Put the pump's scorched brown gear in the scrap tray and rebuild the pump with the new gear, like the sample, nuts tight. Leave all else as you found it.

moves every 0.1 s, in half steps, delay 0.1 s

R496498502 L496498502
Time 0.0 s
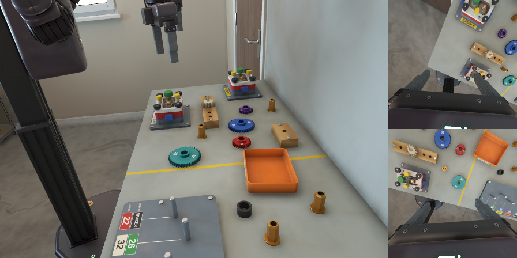C530 R478542428500600500539500408110e408462400 L477541543500600500539500408110e405465572

B499498499
B498492496
B495483492
B492475488
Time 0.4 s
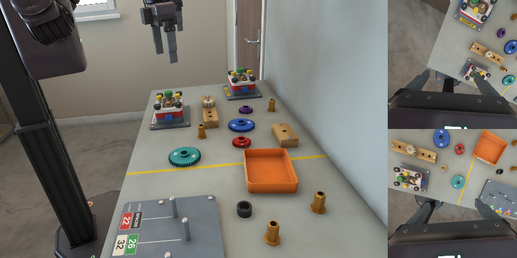C530 R478542425500600499538500407110e407462396 L478541539500600500538500407110e407465567

B490468485
B488461482
B486456479
L497500499 B484452477
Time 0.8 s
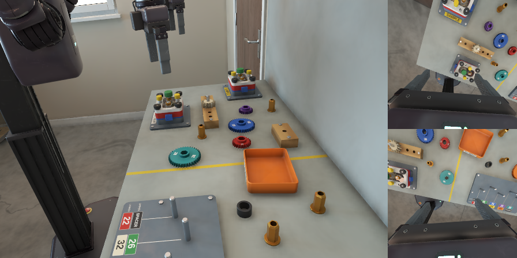C530 R475542400500600500533500405110e403462376 L481541514500600500532500405110e412465547

B483449475
B483446475
R496498500 B483446474
B483446474
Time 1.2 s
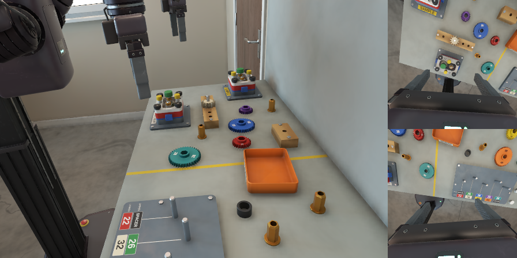C530 R469542366500600500525500403110e395462348 L484541479500600500525500403110e417465518

B483448475
B484451477
B485456479
B488461481
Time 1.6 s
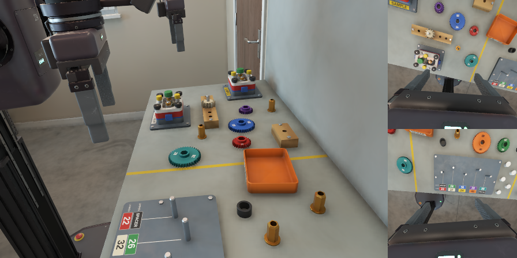C530 R461542335500600500518500402110e386462323 L484541447500600500518500402110e420465491

B490467484
B492474488
B494481491
B497490495
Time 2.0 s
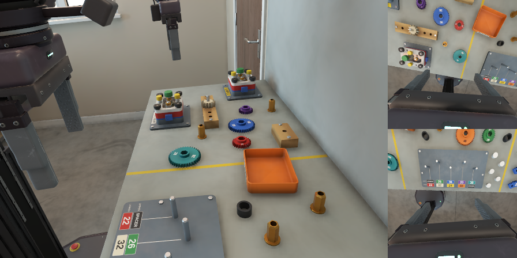C530 R455542318500600500514500401110e380462309 L483541429500600500514500401110e421465476

hold
hold
hold
hold
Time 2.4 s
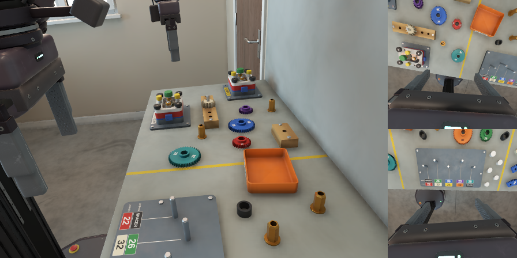C530 R455542319500600500514500401110e380462308 L483541430500600500514500401110e421465475

hold
hold
hold
hold
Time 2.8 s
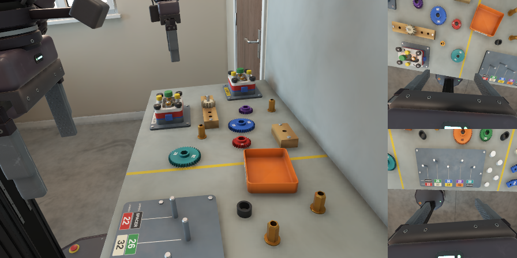C530 R455542317500600500514500401110e380462308 L483541428500600500514500401110e421465474

hold
L493500524500544500500
L487500543500586500500
L482498568500602500500e468472542
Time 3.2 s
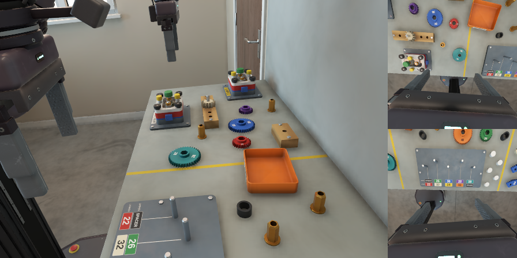C530 R455542317500600500514500401110e380462308 L482541435500600500472500404110e419463478

L477502594500604500500e457468552
L474506609500606500500e451472557
L472510614500606500500e449476554
R498498501 L475516615500608500500e452480546
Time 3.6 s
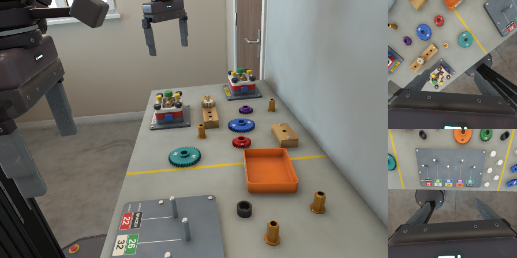C530 R455542318500600500514500401110e380462308 L477543455500600500416500446110e408457491

L474522613500608500500
L475528606500604500500e472502549
L476534601502602499500e487524566
L479550597502602499500e500542577
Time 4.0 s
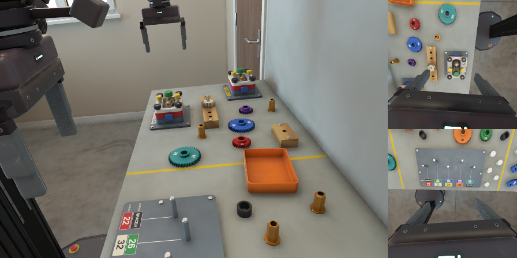C530 R455542317500600500514500401110e380462308 L472549479500600500403500523110e400457504

L479564593500606500500e504552577
L483576575500608500500e510554565
L486580550502606499500e515554549
L490570528502604499500e519556540
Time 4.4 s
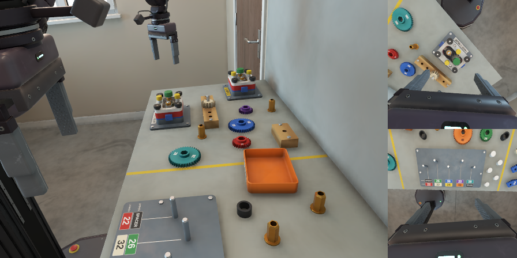C530 R455542318500600500514500401110e380462308 L468565495500600500449500586110e401469519

L495554512502600499500e521560536
L497532504502566499500e517542523
L498510501500526500500e508516507
hold
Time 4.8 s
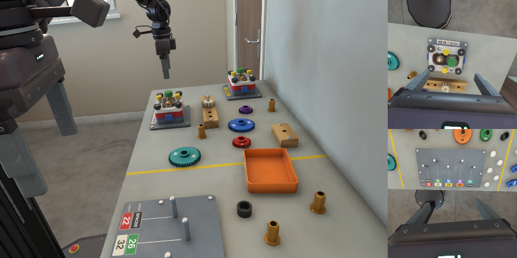C530 R455542318500600500514500401110e380462308 L468573497500600500497500600110e403477525

hold
hold
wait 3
L496500502
hold
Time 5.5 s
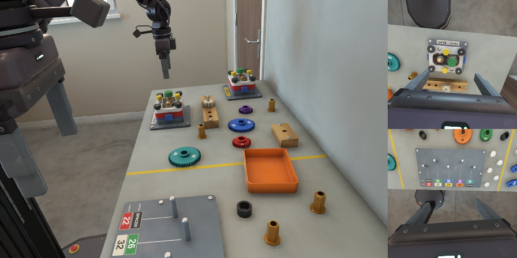C530 R455542318500600500514500401110e380462308 L468573497500600500497500600110e403477525

L496498500
hold
L496498502
hold
L496500502500500500466
L493512499e506514506
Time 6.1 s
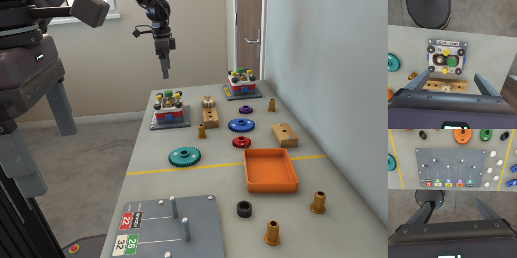C530 R455542318500600500514500401110e380462308 L468573497500600500497500600110e403477525

L489526497500500500460e507530517
L490544498500500500460e514542518
L491558500500500500460e517556520
L494560501500500500460e516552517
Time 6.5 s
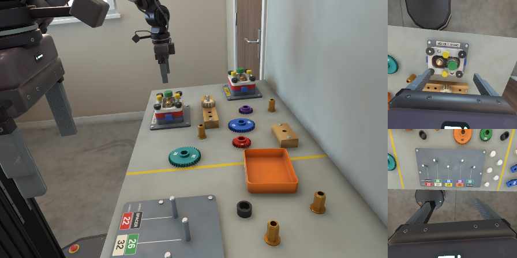C530 R455542317500600500514500401110e380462308 L466583496499600500497500600084e405486529

L498552501499500498462e515546510
L497538499e511536508
L496528500e509526504
L497522499e509518500
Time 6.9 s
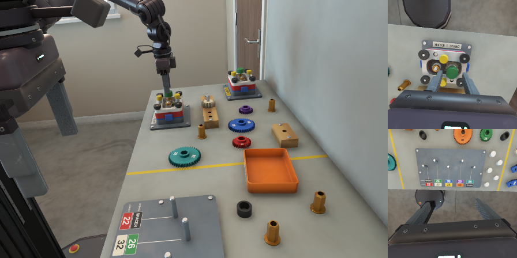C530 R455542318500600500514500401110e380462308 L466591496500600500497500600046e407494531

L498518501
L498510501
hold
hold
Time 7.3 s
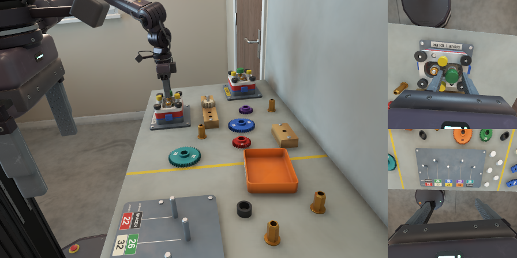C530 R455542318500600500514500401110e380462308 L466595496500600500497500600046e407496531

L497500499500500500474
hold
L498498501
hold
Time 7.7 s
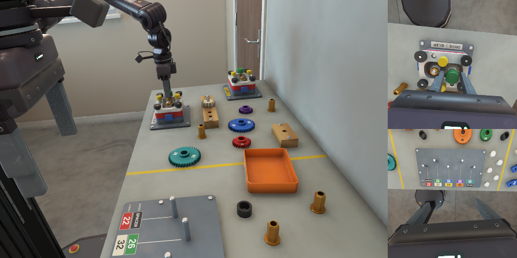C530 R455542318500600500514500401110e380462308 L466595496500600500497500600031e407496531

hold
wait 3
L498484501
L498470501
L496460500
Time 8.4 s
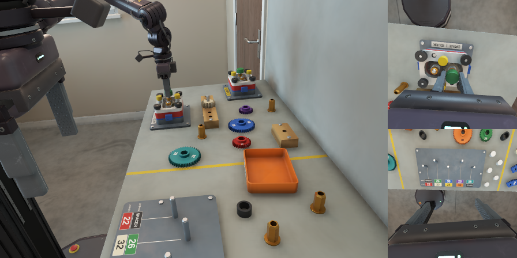C530 R455542318500600500514500401110e380462308 L466591496500600500497500600031e406495531

L495466496
L492480468500506500500
L489492436500516500500
L485500404501526502500
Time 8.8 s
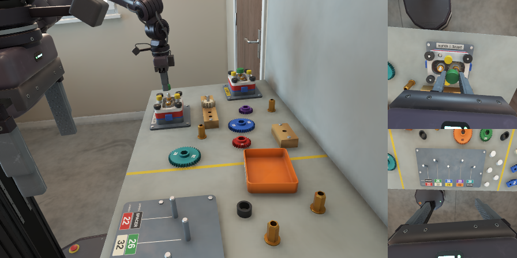C530 R455542318500600500514500401110e380462308 L464587486500600500505500600031e408492530

L481500383500536500500e553484447
L478500373500546500500
L477498372500554500500
L476500373498558501500
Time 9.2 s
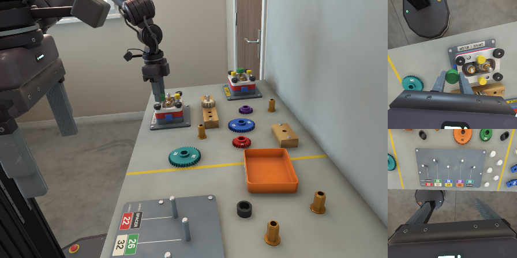C530 R455542317500600500514500401110e380462308 L460587458500600501541499591031e420489516

L478504378497560499500
L481534390497558499500e551506412
L485564408500554500500
L489588440500548500500
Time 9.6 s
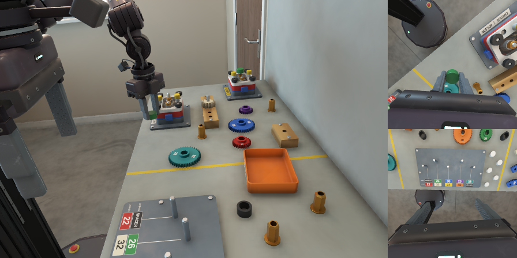C530 R455542317500600500514500401110e380462308 L457595437500600501573500569031e432491497

L493598470497542499500
L495584491497530499500
L497562499499518498500
L499540503499508498500
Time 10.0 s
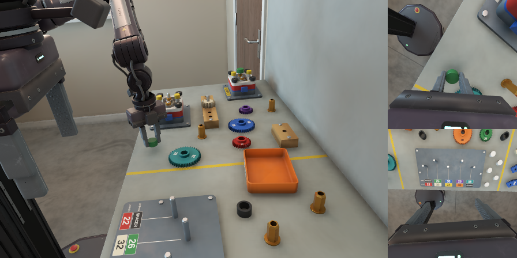C530 R455542318500600500514500401110e380462308 L457613432500600500587500549031e437501490

L496522502500504500513
L498510501
hold
hold
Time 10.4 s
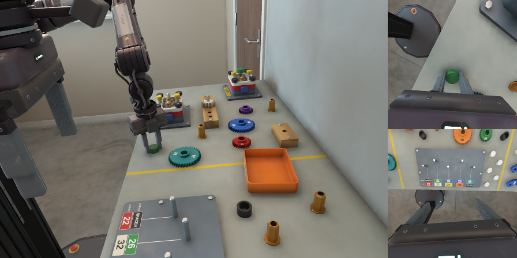C530 R455542317500600500514500401110e380462308 L457617432500600500588500547038e438503489

hold
hold
hold
hold
L497478504
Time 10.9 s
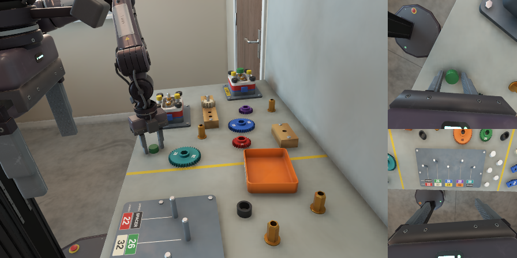C530 R455542317500600500514500401110e380462308 L457616432500600500588500547044e438503489

L497458504
L497442504500508500500
L497432506500520500497
L499414519500534500500e474434518
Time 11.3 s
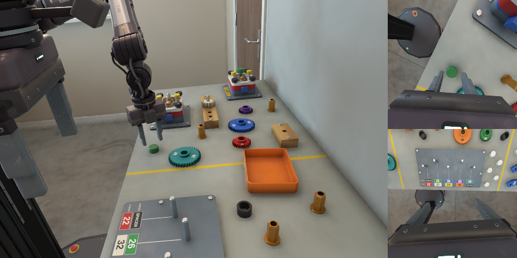C530 R455542317500600500514500401110e380462308 L457605433500600500591500541044e435495492

L499402537500548500500
L498418569500558500500
L498448598500566500500
L499476614501568502500
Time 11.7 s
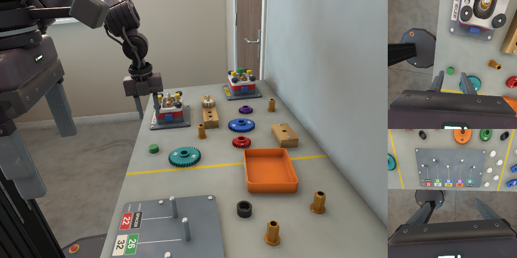C530 R455542317500600500514500401110e380462308 L457588447501600500600499499041e424481504

L499492618501568502500e452512584
L499500609500562500500e456542591
L498508598500554500500e460540573
L499520571502540499500e478526539
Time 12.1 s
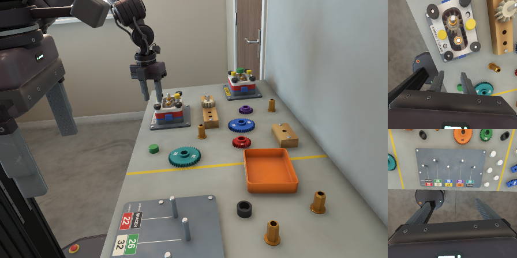C530 R455542318500600500514500401110e380462308 L457588471500600499589500454041e413486522

L498534539502526499500
L498542517503514501500
L498542505
L500532500
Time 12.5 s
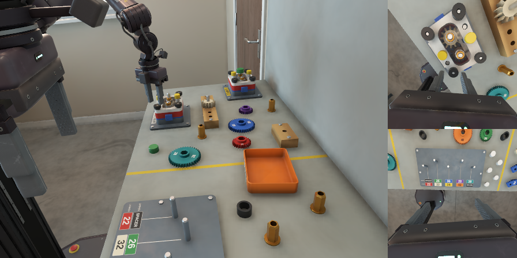C530 R455542317500600500514500401110e380462308 L457596476500600501582501443041e413490524

L498520501499500498476
hold
L496502500
hold
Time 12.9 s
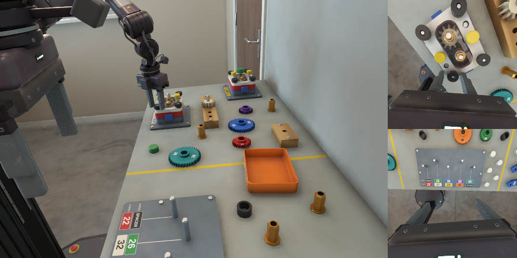C530 R455542318500600500514500401110e380462308 L457599476500600500582500443038e414491524

hold
hold
hold
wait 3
L496498502501450502500
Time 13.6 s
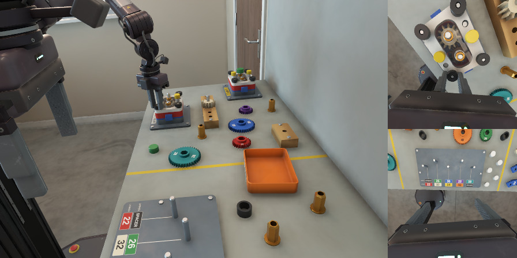C530 R455542317500600500514500401110e380462308 L457599476501600500582500443025e414491524

L497498504500400500500e499538516
L497498504500382500500
L497498504500382500500
L497498504500382500500
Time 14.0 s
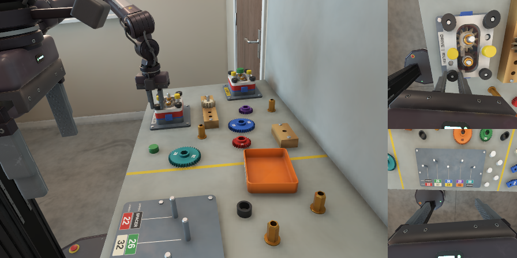C530 R455542317500600500514500401110e380462308 L457599476500600501598500522025e414498527

L497498504500382500500e501506502
L497498504500382500500
L497498504500382500500
L497498504500382500500e500514504
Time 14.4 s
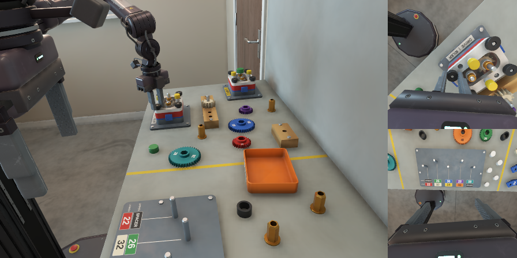C530 R455542317500600500514500401110e380462308 L457599476500600500553500585025e414501528

L497498504500384500500
L496498505500384500500
L496498505500382500500e499510503
L496498505500382500500e500502500
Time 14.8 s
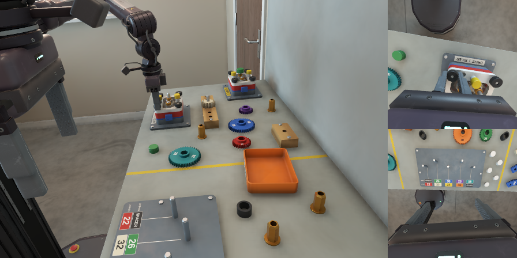C530 R455542317500600500514500401110e380462308 L457599476500600500457500590025e413504529

L496498505500382500500e501492497
L496498505500382500500e501490497
L496498505500384500500
L496498505500382500500e502506499
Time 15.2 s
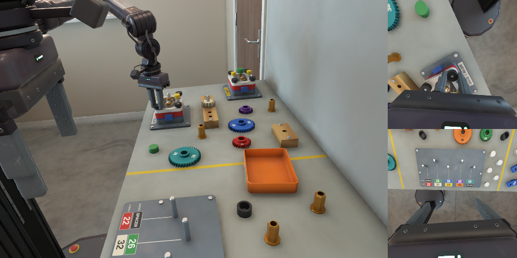C530 R455542317500600500514500401110e380462308 L457599476500600500406500533025e413504529

L496498505500382500500e503494496
L496498505500382500500
L495498503500382500500e502510499
L495498503500382500500e503496496
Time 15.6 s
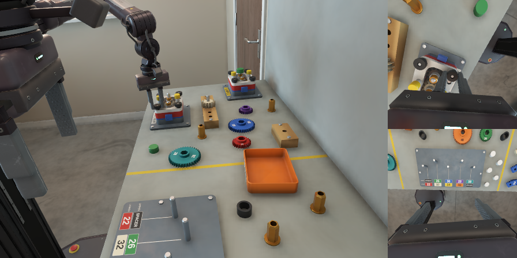C530 R455542317500600500514500401110e380462308 L457599476500600499415500447025e412504530

L495498503500382500500e503494496
L495498503500384500500
L496498502500392500510
L495498503501432502509
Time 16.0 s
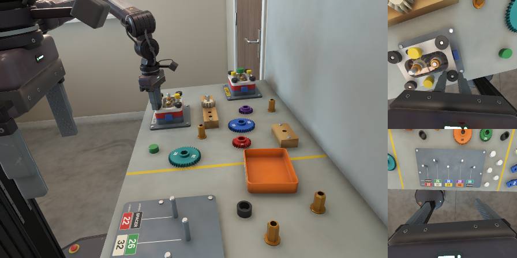C530 R455542317500600500514500401110e380462308 L457599476500600500488500401025e412505530

L496498505500476500500
hold
hold
hold
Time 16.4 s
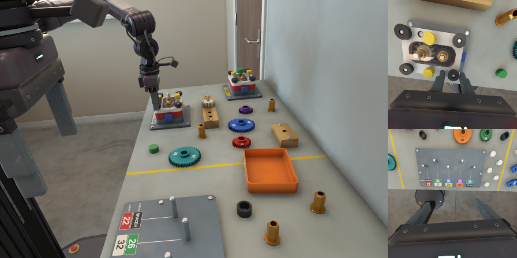C530 R455542318500600500514500401110e380462308 L456599476500600500508500400034e412506531

hold
hold
hold
hold
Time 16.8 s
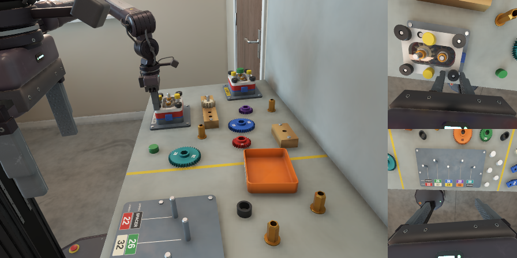C530 R455542317500600500514500401110e380462308 L457599476500600500508500400034e412506530

L498498501500548500500e505486493
L498500501500598500500
L499500498500614500500
L497500499500616500500e506482490
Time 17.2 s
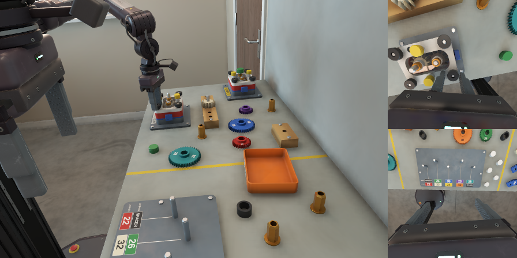C530 R455542317500600500514500401110e380462308 L457599476500600500452500413034e413503529

L498498501500618500500
L498498501500616500500
L498500501500616500500e506484490
L498500501500616500500
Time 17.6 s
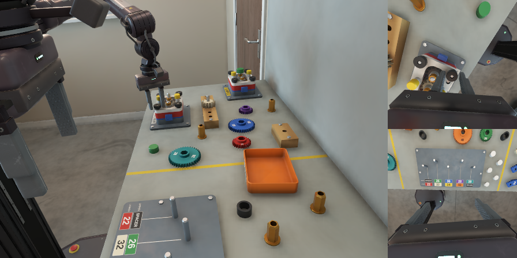C530 R455542317500600500514500401110e380462308 L457599476499600500400499494034e413499528

L498498501500616500500
L498498501500616500500e504480491
L498498501500616500500
L498500501500616500500
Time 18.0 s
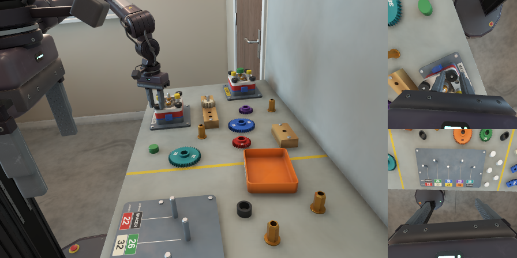C530 R455542317500600500514500401110e380462308 L457599476499600500425499566034e414495526

L498500501500616500500e502500499
L498498501498616501500
L498500501498616501500e502502499
L498500501499616498500
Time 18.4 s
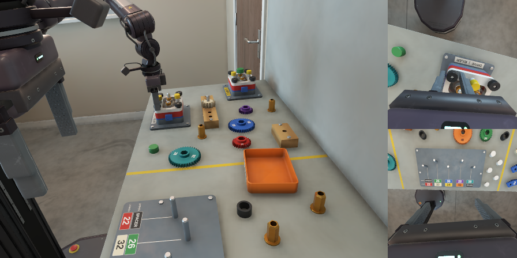C530 R455542317500600500514500401110e380462308 L457599476499600500503500600034e414495525

L496500502499616498500
L498498501500616500500e503506501
L498498501500616500500
L499500503500616500500e502504499
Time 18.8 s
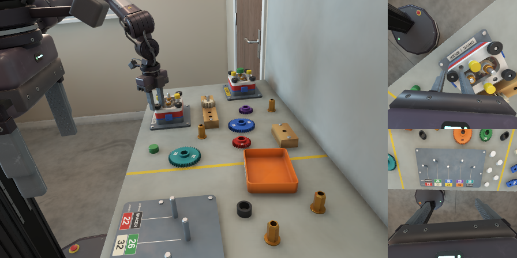C530 R455542317500600500514500401110e380462308 L457599476500600501580500561034e414495526

L498500501500616500500
L498500501500608500483
L498498501500566500500
L498498501500522500500
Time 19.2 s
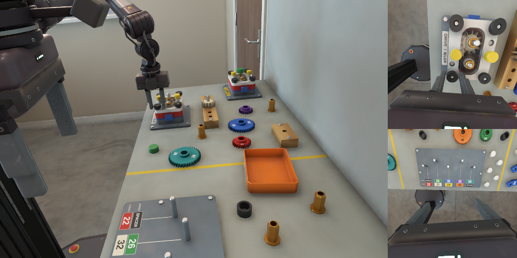C530 R455542317500600500514500401110e380462308 L457599476500600501600500492034e414493525

hold
hold
L498500501500500500500
L498500501500492500500
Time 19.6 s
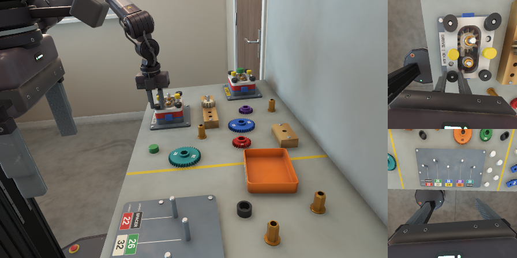C530 R455542317500600500514500401110e380462308 L457599476500600501600500491026e414493525

L498500501500450500500
L498498501500406500500
L498498501500386500500
L498498501500382500500
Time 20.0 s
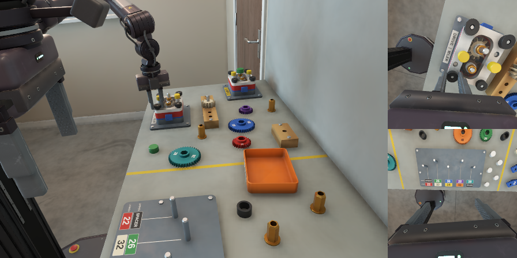C530 R455542318500600500514500401110e380462308 L457599476500600501588500548026e414497526

L498498501500382500500
L498498501500382500500e502516504
L498498501500384500500
L498498501500384500500
